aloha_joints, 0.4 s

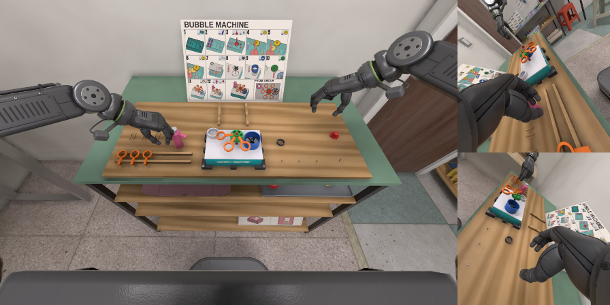R joints 99 63 -100 87 123 -63 -52, 538 -287 161, 0 1 -100, 37 93 1, 46, tips 13 10 104, 20 69 105, 5 69 106, -8 34 56, -18 34 49. L joints 101 65 -114 108 122 -45 -52, 469 203 98, 2 -6 -100, -22 97 -6, 13, tips 12 -27 105, 20 -52 105, 6 -52 106, -8 -34 55, -18 -33 50. Torso joints 683. Base. Head 0 54. Camera 126 0 522, 58 0 -82, 0 -100 0
[1.770, 1.130, -1.989, 1.878, 2.131, -0.789, -0.906, 0.16, 0.012, -0.027, 0.105, 0.020, -0.052, 0.105, 0.006, -0.052, 0.106, -0.008, -0.034, 0.055, -0.018, -0.033, 0.050, 1.727, 1.106, -1.738, 1.521, 2.143, -1.105, -0.914, 0.57, 0.013, 0.010, 0.104, 0.020, 0.069, 0.105, 0.005, 0.069, 0.106, -0.008, 0.034, 0.056, -0.018, 0.034, 0.049, 0.683, 0.000, 0.000, 0.000, 0.002, 0.951]

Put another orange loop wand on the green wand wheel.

[1.631, 1.115, -1.922, 1.659, 2.311, -1.068, -1.450, 0.16, 0.012, -0.026, 0.105, 0.020, -0.052, 0.105, 0.006, -0.052, 0.106, -0.008, -0.034, 0.055, -0.018, -0.033, 0.049, 1.725, 1.106, -1.739, 1.521, 2.143, -1.103, -0.915, 0.57, 0.013, 0.010, 0.104, 0.020, 0.069, 0.105, 0.005, 0.068, 0.106, -0.008, 0.033, 0.056, -0.018, 0.034, 0.049, 0.684, 0.000, 0.000, 0.001, 0.002, 0.950]
